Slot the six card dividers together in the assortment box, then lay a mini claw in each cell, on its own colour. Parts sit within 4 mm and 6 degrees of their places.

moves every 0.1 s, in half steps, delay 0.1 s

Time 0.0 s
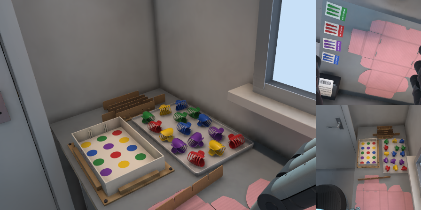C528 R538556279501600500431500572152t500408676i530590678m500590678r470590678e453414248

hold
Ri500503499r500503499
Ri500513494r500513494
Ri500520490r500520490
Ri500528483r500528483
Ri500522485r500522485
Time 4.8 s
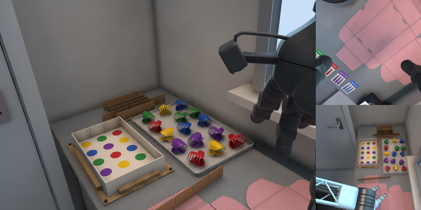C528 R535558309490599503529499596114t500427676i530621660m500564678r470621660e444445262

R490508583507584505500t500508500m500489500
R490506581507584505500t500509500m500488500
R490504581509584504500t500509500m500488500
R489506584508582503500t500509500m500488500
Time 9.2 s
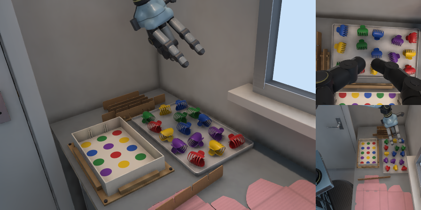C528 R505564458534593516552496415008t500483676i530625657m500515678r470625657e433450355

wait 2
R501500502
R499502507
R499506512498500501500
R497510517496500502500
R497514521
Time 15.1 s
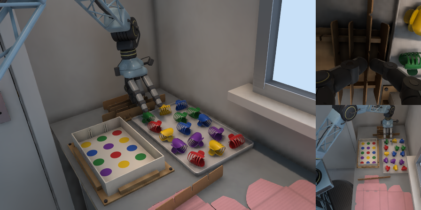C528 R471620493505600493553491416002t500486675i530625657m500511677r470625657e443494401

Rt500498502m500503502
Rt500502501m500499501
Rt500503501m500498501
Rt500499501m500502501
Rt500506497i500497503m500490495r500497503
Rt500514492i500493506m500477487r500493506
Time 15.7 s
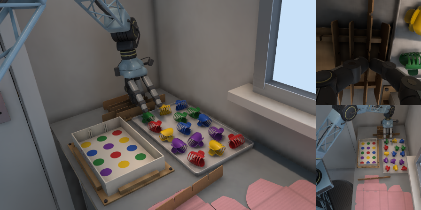C528 R471620493505600493553491416000t500488676i530625657m500510677r470625657e443494401

R500502500t500520489i500493506m500469482r500493506
R502480499i500492506r500492506e507492492
R501454497t500519490i500492506r500492506
R500426487500492500500i500492506r500492506
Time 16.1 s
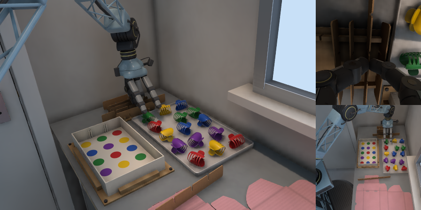C528 R471620493505600492553491416000t500490674i530617663m500509676r470617663e443494400

R495418469500478500500i500492505r500492505
R491442433500452500500i500492505r500492505
R486476397498430501500i500492505r500492505
R483496374497416499500i500492505r500492505e514412412
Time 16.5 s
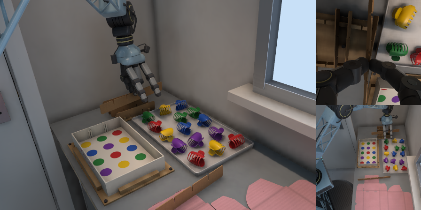C528 R470606486506600494567491426000t500490674i530607670m500509676r470607670e443481391

R481498369497410499500
R482496361499406498500
R481498360498404501500
R481500360497404499500
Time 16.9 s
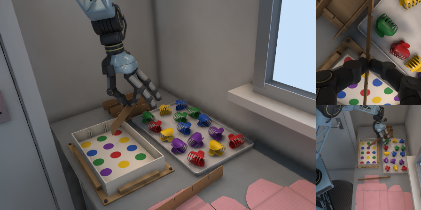C528 R467605459511599499597489480000t500490674i530600675m500509676r470600675e445463372

R482506361497408499500
R484510389498426501500e514460421
R492512426498450501500e518480451
R498512465498476501500
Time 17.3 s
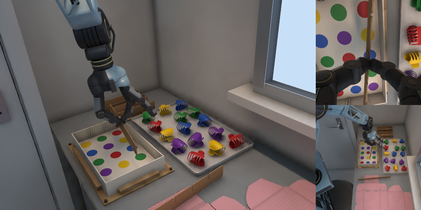C528 R463606432511599506590487543000t500490674i530600675m500509676r470600675e446451352

R498506487498492501500
hold
hold
hold
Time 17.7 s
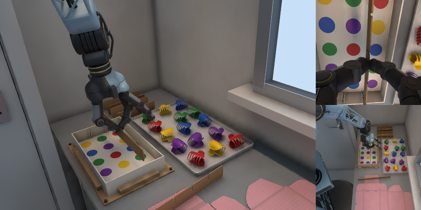C528 R463608427510599507584488553000t500490674i530600675m500509676r470600675e448450349

hold
R501502502501500502500
R501504502503500505500
R503510501504500504500
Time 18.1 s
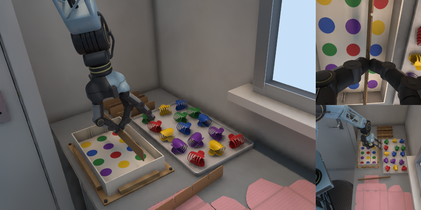C528 R463608428509599507584488553000t500490674i530600675m500509676r470600675e448451349

R502514499504500503500
R501514497
R503508496
R501508497497502499500
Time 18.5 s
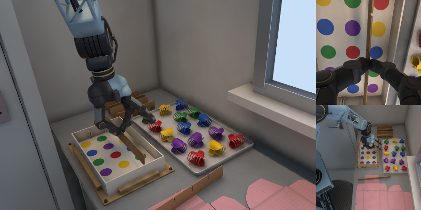C528 R463611428508599509584489552000t500490674i530600675m500509676r470600675e450451350

R500512500496502496500
R497520504496500496500
R497522504
R498526501
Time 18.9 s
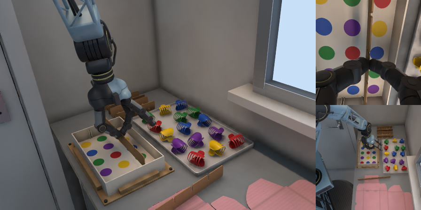C528 R463614428509599506584489552000t500490674i530600675m500509676r470600675e449453353

R500528500
R500528500
R500522500
R500512500
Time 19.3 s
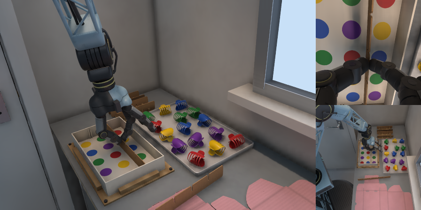C528 R463619428510599506584489552000t500490674i530600675m500509676r470600675e450455357

R500504500
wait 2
Rt500510495m500484493
R500502500498500501500t500499500m500499500
Rm500501500
hold
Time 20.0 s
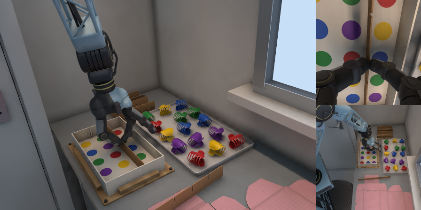C528 R463620428509599506584489552000t500489674i530600675m500509676r470600675e450456358

Rt500499500
Rm500500499
Rt500496500m500503500
Rt500496500
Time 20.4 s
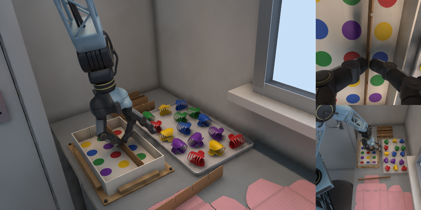C528 R463620428509599505584489552001t500487675i530600675m500511676r470600675e451456359

Rm500503500
Rt500497501i500511493m500502501r500511493
Rt500497501i500514491m500503501r500514491
Rt500497501i500515490r500515490
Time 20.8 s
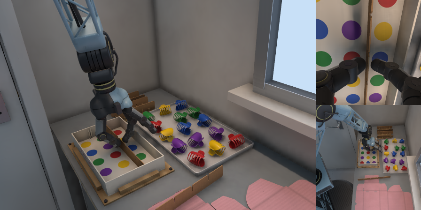C528 R463620428509599505584489552008t500483675i530604672m500514677r470604672e451456359

Ri500515489m500502501r500515489
Ri500512491r500512491
Ri500508493m500501501r500508493
R500496500t500502500i500504496m500498500r500504496
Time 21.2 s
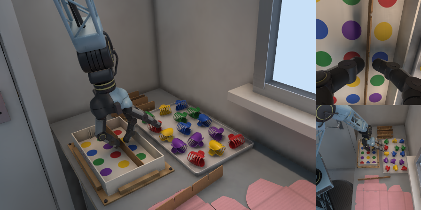C528 R463620428509599505584489552012t500481676i530622659m500517678r470622659e451456359

R500490500t500504499i500501499m500494498r500501499
R502478499t500501500i500504497m500499500r500504497
R504460496500502500500t500503499i500504497m500495498r500504497
R525452483500516500500t500508497i500499500m500488495r500499500
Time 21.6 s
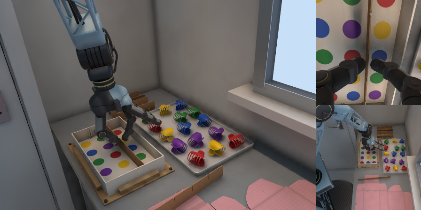C528 R463617428509599505585489552007t500483675i530623659m500514677r470623659e450455357

R557458462500538500500t500501500i500501499m500499500r500501499
R588474444500560500500t500504499i500499500m500496499r500499500
R608490430500572500500t500496502i500505496m500507503r500505496e520492468
R616498424498578501500e528498475
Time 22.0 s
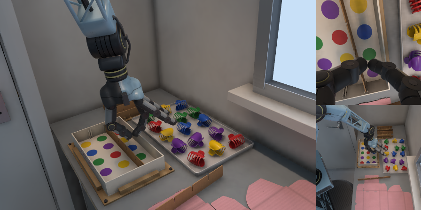C528 R477610419510599503597489524000t500487674i530619662m500509676r470619662e449451349

R619502420499580503500i500503497r500503497e529500481
R618500423500580500500i500504496r500504496e529502486
R617500421500580500500i500504496r500504496
R618500423500578500500i500503497r500503497
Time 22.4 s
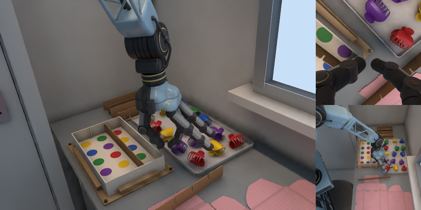C528 R501610403509600497594491467008t500483676i530620661m500514678r470620661e455451344

R616502424500578500500i500503497r500503497
R597504435497566499500
R567506455497544499500i500503497r500503497
R534506478499522498500i500503497r500503497
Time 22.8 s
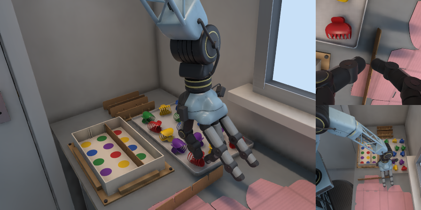C528 R523611388505600494566492425008t500483676i530619662m500514678r470619662e463453342

R512502492i500506494r500506494
R502500499499502498500
hold
R500500500
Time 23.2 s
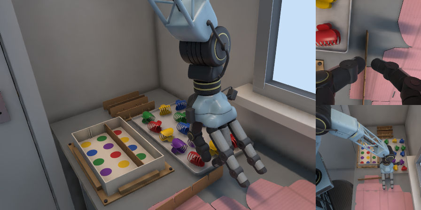C528 R526611386505600493560492421008t500483676i530618662m500514678r470618662e465454343

R495500494
R485500488
R461500471
R433502451
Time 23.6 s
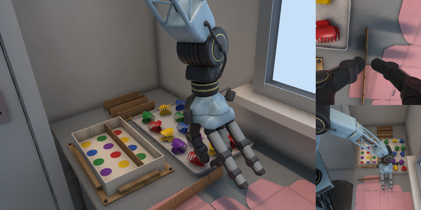C528 R524611384505600493560491421008t500483676i530619662m500514678r470619662e464454343

R421518441500502500500e469478473
R433542451
R458556470
R480548488
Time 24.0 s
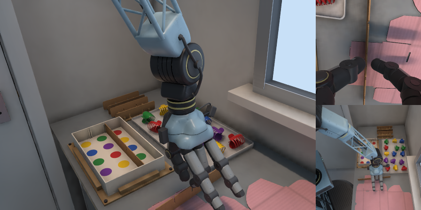C528 R510617374505600493560491420008t500483676i530619662m500514678r470619662e459450339

R493530495
hold
hold
hold
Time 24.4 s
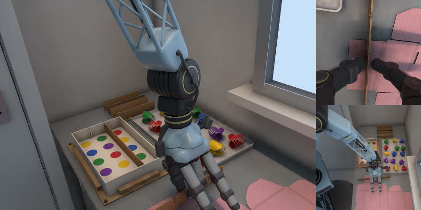C528 R509622373505600493560491420008t500483676i530619662m500514678r470619662e461452342

hold
Rt500504500m500497500
Rt500505500m500496500
Rt500505500m500496500
Rt500505500m500496500
R500488500t500504500m500496500
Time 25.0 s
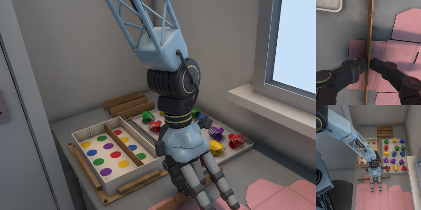C528 R509622373505600493560491420001t500487676i530619662m500511678r470619662e461452342

R500468500t500504498i500505495m500494497r500505495
R497444504500498500500t500512494i500502498m500481490r500502498
R489422510500492500500t500520489i500499501m500470482r500499501
R467428528500474500500t500522488i500495504m500467481r500495504
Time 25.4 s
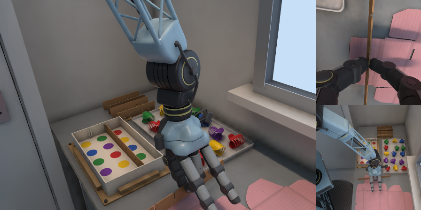C528 R508616373505600493560491420000t500489676i530618663m500510677r470618663e457449339

R435458553500452500500i500494504r500494504
R412488574499434498500i500494504r500494504
R401500584497426499500i500494504r500494504e472496512
R397498584500424500500i500492505r500492505e478498514
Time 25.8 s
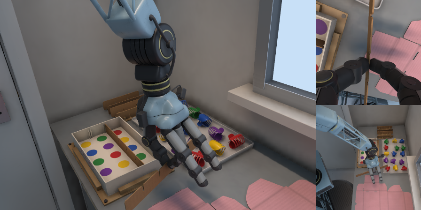C528 R497606383508600495581490442000t500490675i530611668m500509677r470611668e447444334

R397500584500424500500e479500517
R396500586500422500500
R396502586500422500500i500496502m500467481r500496502
R399502584503424501500
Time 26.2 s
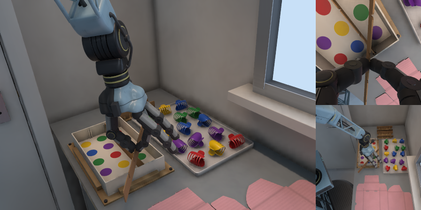C528 R475606401511599499599489494000t500491675i530604672m500509677r470604672e442444338

R400504582503426501500i500496502r500496502
R416508569501440502500
R445510546501460502500i500496502r500496502
R474508524503478501500
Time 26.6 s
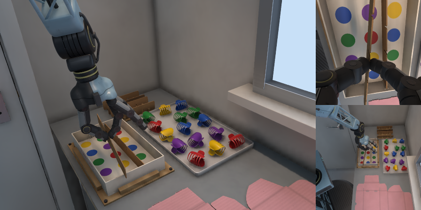C528 R454607417511599505589488544000t500491675i530600674m500509677r470600674e439446345

R491504509
hold
hold
hold
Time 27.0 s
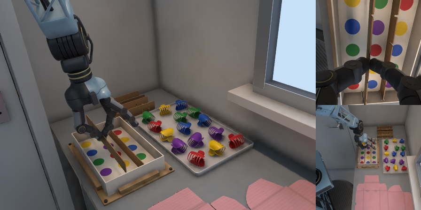C528 R451608420510599507584488552000t500491675i530598675m500509677r470598675e439447347

hold
R500500500496500500500
R497502499492500497500
R498508501
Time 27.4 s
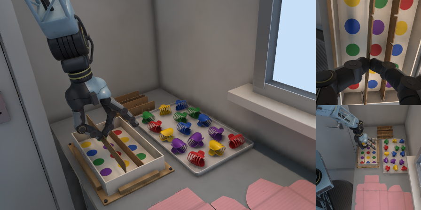C528 R451608420510599506584488552000t500491675i530598675m500509677r470598675e440447347

R498512501496500497500
R503512496
R502508495497500499500
R501508497496500497500e506506512
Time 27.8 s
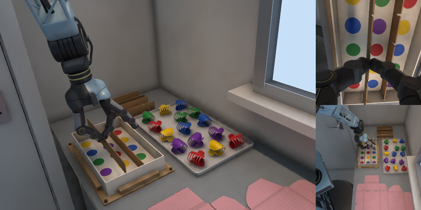C528 R451610420512599502584489553000t500491675i530598675m500509677r470598675e439449350

R500512500494500496500e505510520
R499520503
R497522504496500497500
R499526503
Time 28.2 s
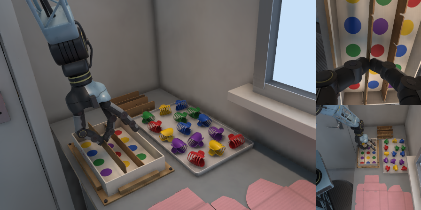C528 R451613420513599499584489553000t500491675i530598675m500509677r470598675e440450353

R499528503
R500528500
R500522500
R500512500
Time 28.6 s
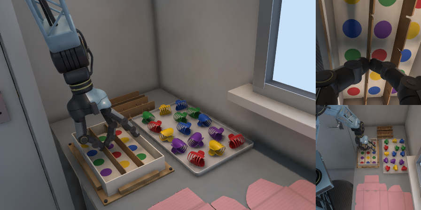C528 R450619420514599498584489553000t500491675i530598675m500509677r470598675e440453359

R499504498
hold
R500502500
Rt500515493i500499500m500474486r500499500
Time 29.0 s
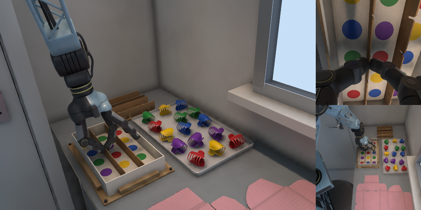C528 R450620420514599499584489553000t500491675i530598675m500509677r470598675e440454360

Rt500505498m500491496
Rt500499500i500501500m500500501r500501500
Ri500501500m500501500r500501500
Rt500499500
Rt500499500m500500499
Rt500497499m500502499
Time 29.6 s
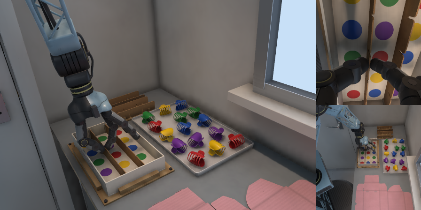C528 R450620420514599499584489553000t500489675i530598676m500512678r470598676e440454360

Rt500492500i500509495m500506500r500509495
Rt500491500i500515491m500507500r500515491
Rt500494501i500520487m500504501r500520487
Ri500517488r500517488
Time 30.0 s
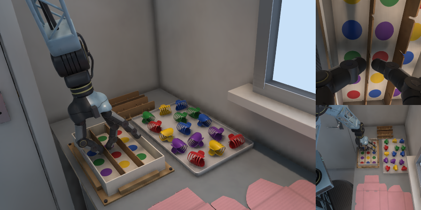C528 R450620420514599498584489553010t500483675i530605672m500516677r470605672e440454360

Ri500512491r500512490
Ri500507494r500507494
hold
Ri500503497r500505496
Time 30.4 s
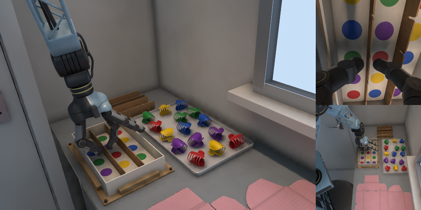C528 R450620420514599498584489553014t500480675i530622659m500518678r470620661e440454360

R500498500t500501500m500498500
R500494500t500500501i500502498r500502498
R500486500t500506498i500501499m500490496r500499501
R501470502501502502500t500501500i500503497m500499500r500500499
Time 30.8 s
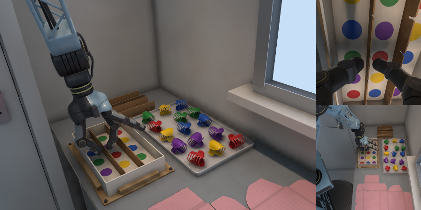C528 R450620420514599498584489553013t500481676i530622660m500517678r470624657e440454360

R504454512501508502500t500502499i500503497m500498499
R513454547500524500500t500507497i500501499m500490496r500498502
R519466587501542502500t500499501i500504497m500501501r500503497
R526484619503558501500t500501500i500503497m500498500r500504497e516540559
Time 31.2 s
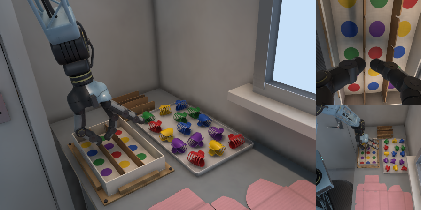C528 R451612424514599498588489546003t500484674i530621661m500511676r470620661e440452356

R533496631503568501500t500505498i500499500m500493497r500499500
R532502639503570501500t500499501i500502498m500504501r500504497
R530502639504570500500r500503497
R529500638506570499500t500497502m500507503
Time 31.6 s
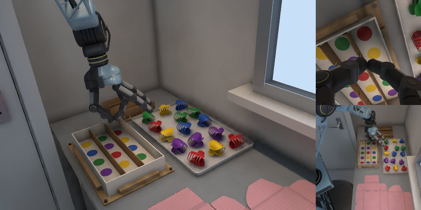C528 R457610450510599494599490502000t500486674i530621660m500508675r470621660e443462371

R531500637506570499500e501576582
R532502634505568497500e500582580
R531502628505566497500e499586577
R526502619505560497500e496588572
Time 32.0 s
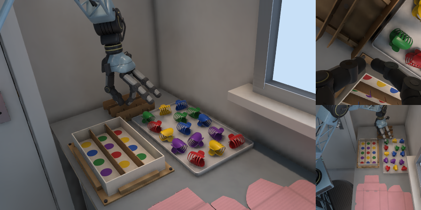C528 R463610479506599492588490453007t500484676i530624657m500514678r470624657e443478388

R525506613505556497500e496592567
R523510598504550496500e497592560
R517512574504536496500
R511510544504522498500
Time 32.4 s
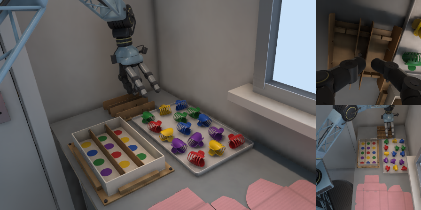C528 R468611502504600491561491421007t500484676i530624657m500514678r470624657e442498403

R505504520
hold
R502500499502500499500
hold
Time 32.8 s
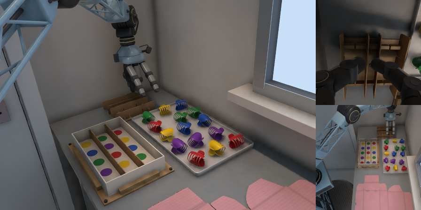C528 R469612508504600492553491416007t500484676i530624657m500514678r470624657e442505407

hold
R487500493
R477504485
R463520476
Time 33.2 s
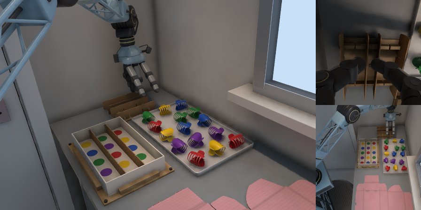C528 R469612507504600493553491415007t500484676i530624657m500514678r470624657e442504406

R461540472
R475544481
R489536492
R499522498
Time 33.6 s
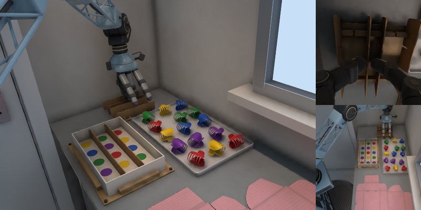C528 R462619503504600493553491415007t500484676i530624657m500514678r470624657e438500405

hold
Rm500504502
Rm500505502
Rt500502500m500502502
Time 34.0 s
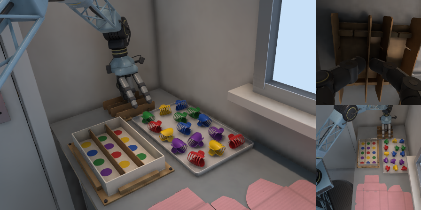C528 R462621503505600493553491415004t500484676i530624657m500511677r470624657e438502406

Rt500505500m500498501
hold
Rt500505500m500497501
Rt500504498m500495498r500499501
